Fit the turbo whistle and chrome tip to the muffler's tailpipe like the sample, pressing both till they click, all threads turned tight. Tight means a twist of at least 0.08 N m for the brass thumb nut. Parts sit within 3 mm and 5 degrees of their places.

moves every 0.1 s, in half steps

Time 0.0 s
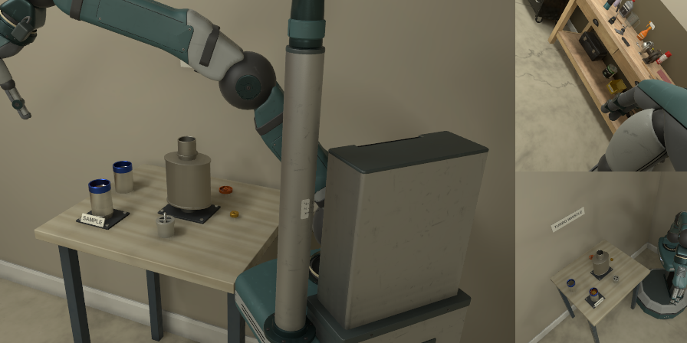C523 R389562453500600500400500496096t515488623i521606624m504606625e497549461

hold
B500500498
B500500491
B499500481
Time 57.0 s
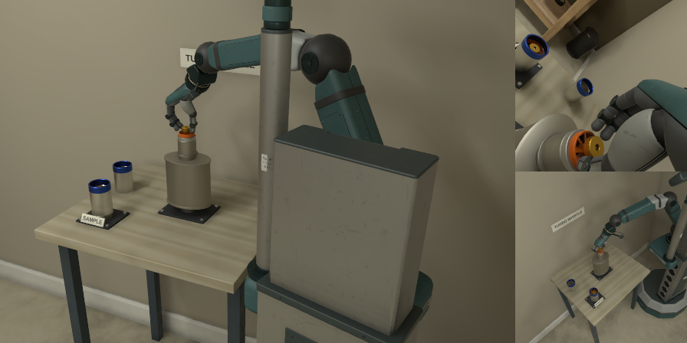C523 R454608575512597519414500551031t515523624i522571625m504569625e535545489

Rt500504500i500496500m500495500
Rt500504500i500496500m500495500
Rt500505500i500496500m500495500
Rt501500500i500496500m500495500
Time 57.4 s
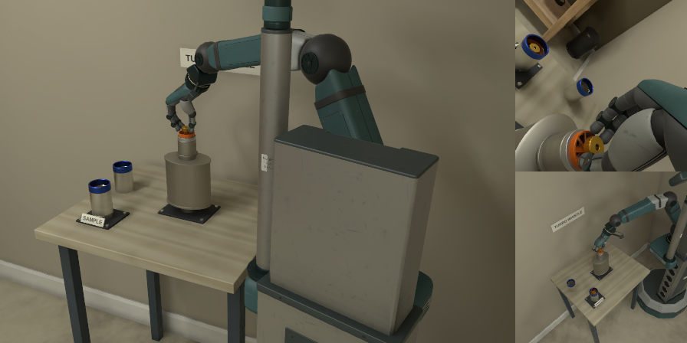C523 R454608575512597519414500551022t515527625i522566625m504563625e535545489

Rt500499500i500496500m500495500
Ri500496500m500500499
Ri500496500
Ri500496500
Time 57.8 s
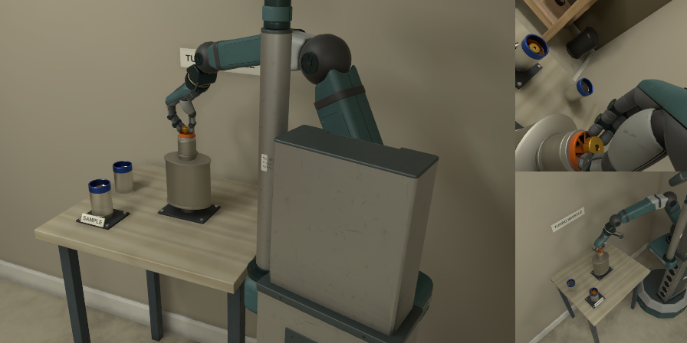C523 R454608575512597519414500551021t515526625i522561625m504562625e534545489

Ri500496500
Rt500506499i499498499m500499500
Rt501513497i499494498m500497499
Rt501515496i499493497m500496499
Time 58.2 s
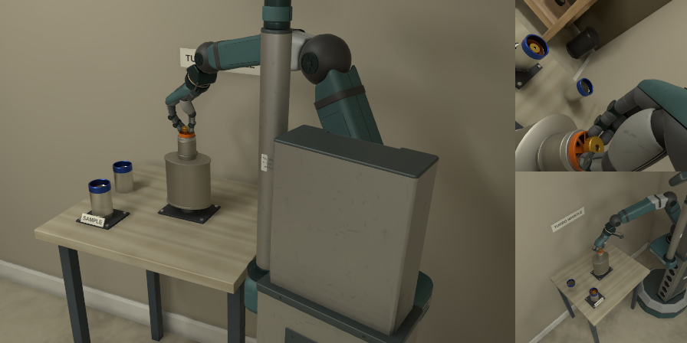C523 R454608575512597519414500551018t515528624i521560625m504562625e534545489

R502500502497506504500t501514496i499492497
R501498504490518508500t502516495i499490496m500495498
R501498506484526511500t502519495i499489496m500494498
R503498507483530513500t503521493i499488495m500493497
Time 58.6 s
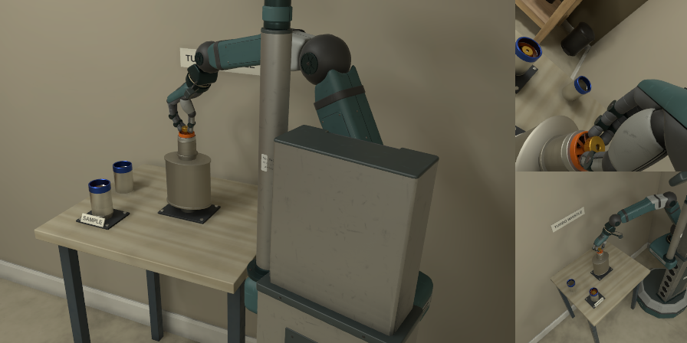C523 R454608575509599512420500560016t514529624i521559625m504562625e534545490

R503498507483532515500t504524492i499486495m500493497
R505498507485532515500t504527490i499485494m500492497
R505498507485532515500
R505498505486532518500t506527490
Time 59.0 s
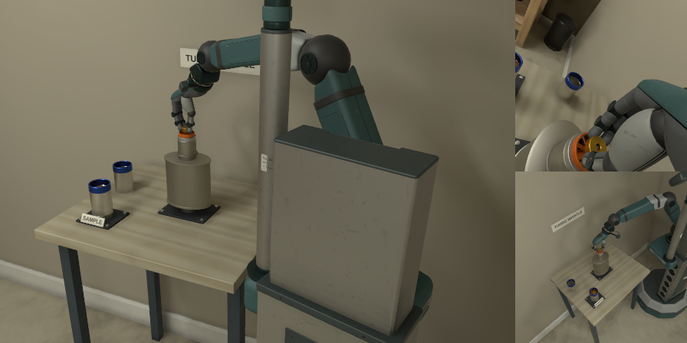C523 R454608575499600499435500576015t512529624i521558625m504561624e535545490

R507498507486532518500
R507498505488532518500
R509498506490530521500
R509498506490530521500
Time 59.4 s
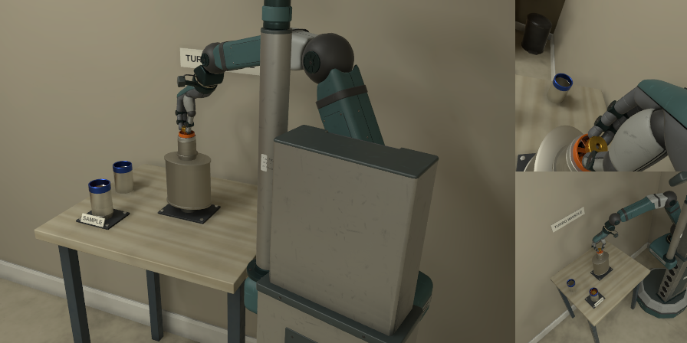C523 R455608575485599492453500588015t512530624i521558625m503561624e536544489

R509498506490530521500
R509498506492528521500
R509498506495522517500t510526491
hold
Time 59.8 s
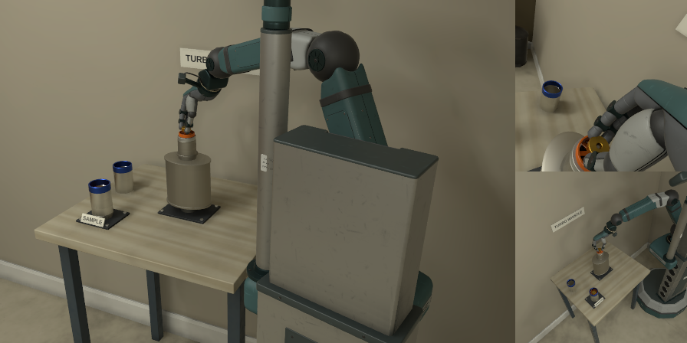C523 R454608575470595491470500595015t511530624i521558625m503562625e538543487

hold
R509498504t503525490i499484493m501488496
hold
Rt500513496i499492497m501494498
Rt499500500i500501500m500501500
R509500504t500498500i500503500m500503500
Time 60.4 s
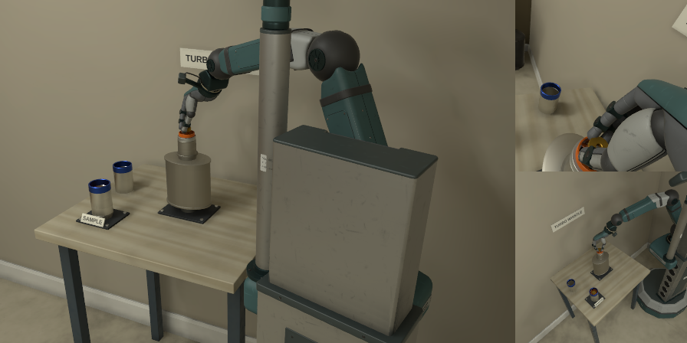C523 R454608576469595491471500596014t518531624i521558625m504562624e538543487

R507500503t500497500i500504500m499505500
Rt498491499i499512499m500511500
Rt496478499i500527499m500519501
R500498500500498498500t495463498i500536500m501538500
